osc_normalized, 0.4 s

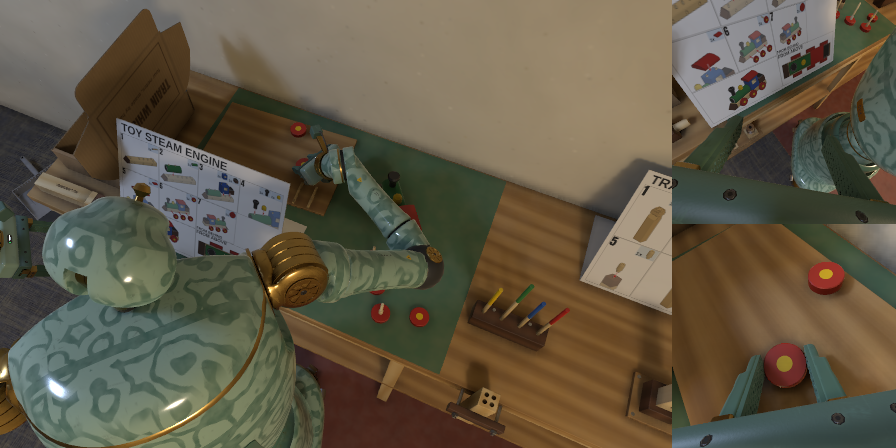R 489 -401 28, 66 24 -71, 34 -94 0, 43. L 369 143 218, -5 -71 -70, -100 7 0, 84. Base. Camera -233 -185 1131, 42 -18 -89, -40 -91 -1

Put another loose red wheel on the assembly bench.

[-0.211, -0.079, 0.187, 0.000, 0.001, -0.029, 0.41, 0.000, 0.000, 0.000, 0.000, 0.000, 0.000, -0.53, 0.000, 0.000, 0.000]
